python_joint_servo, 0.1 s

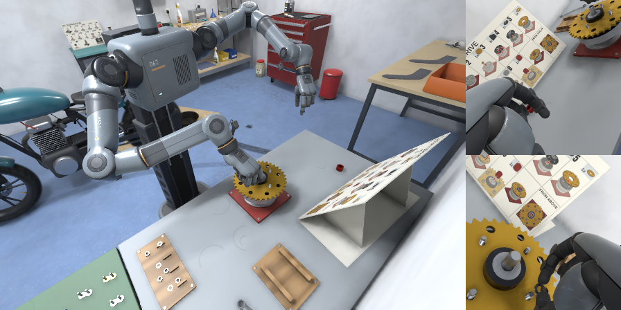R joints 31 42 -48 117 19 -82 61, 560 -100 126, 0 0 -100, 100 3 0, 2, tips 18 32 108, 25 57 109, 6 45 65, -13 42 58. L joints 35 103 -47 119 109 -36 -20, 517 348 183, 0 0 -100, -76 65 0, 36, tips 17 -10 124, 27 -82 125, 6 -44 75, -13 -40 67. Torso joints 733. Base. Camera 851 -485 668, -51 56 -66, 77 63 -6
right.servo_j([0.543, 0.730, -0.833, 2.042, 0.340, -1.427, 1.064])
right.gripper.move(0.002)
right.move_thumb(0.018, 0.032, 0.108)
right.move_index(0.025, 0.057, 0.109)
right.move_middle(0.006, 0.045, 0.065)
right.move_ring(-0.013, 0.042, 0.058)
left.servo_j([0.607, 1.797, -0.822, 2.068, 1.898, -0.637, -0.342])
left.gripper.move(0.036)
left.move_thumb(0.017, -0.010, 0.124)
left.move_index(0.027, -0.082, 0.125)
left.move_middle(0.006, -0.044, 0.075)
left.move_ring(-0.013, -0.040, 0.067)
torso.move(0.733)
base.move(0.000, 0.000, 0.000)

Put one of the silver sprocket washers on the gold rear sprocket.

right.servo_j([0.538, 0.726, -0.847, 2.035, 0.320, -1.421, 1.069])
right.gripper.move(0.000)
right.move_thumb(0.018, 0.037, 0.106)
right.move_index(0.024, 0.054, 0.107)
right.move_ring(-0.013, 0.041, 0.059)
left.move_thumb(0.016, -0.010, 0.124)
left.move_index(0.026, -0.082, 0.125)
base.move(0.000, 0.000, 0.001)
